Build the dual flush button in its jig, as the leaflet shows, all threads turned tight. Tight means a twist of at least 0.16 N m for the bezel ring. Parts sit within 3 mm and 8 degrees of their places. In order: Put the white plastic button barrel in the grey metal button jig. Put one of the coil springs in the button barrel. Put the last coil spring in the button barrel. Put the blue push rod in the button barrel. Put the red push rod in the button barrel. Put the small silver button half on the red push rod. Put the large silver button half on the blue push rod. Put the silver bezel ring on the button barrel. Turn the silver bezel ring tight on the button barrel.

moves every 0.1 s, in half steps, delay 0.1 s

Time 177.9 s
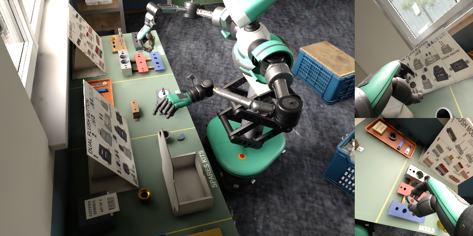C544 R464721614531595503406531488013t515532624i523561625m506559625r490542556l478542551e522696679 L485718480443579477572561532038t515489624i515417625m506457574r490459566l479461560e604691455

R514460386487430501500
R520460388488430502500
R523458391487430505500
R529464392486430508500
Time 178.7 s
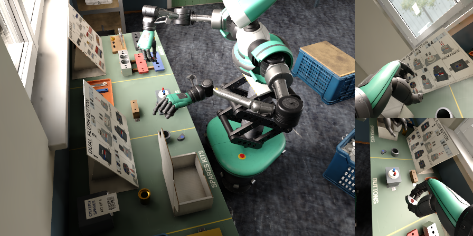C544 R473707569517598513460518410013t515532624i523561625m506559625r490542556l478542551e509693652 L485718480443579477572561532038t515489624i515417625m506457574r490459566l479461560e604691455

R547520396480432513500
R546530403482436513500
R542542412484442512500
R530550439486460508500
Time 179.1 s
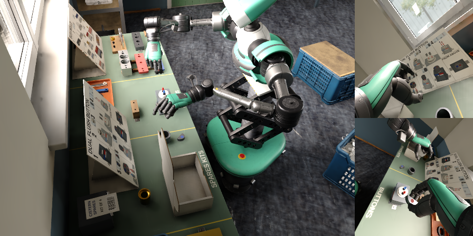C544 R482711548504600506506505400013t515532624i523561625m506559625r490542556l478542551e508698638 L485718480443579477572561532038t515489624i515417625m506457574r490459566l479461560e604691455

R514558472493482504500
R504542495
R501520502
hold
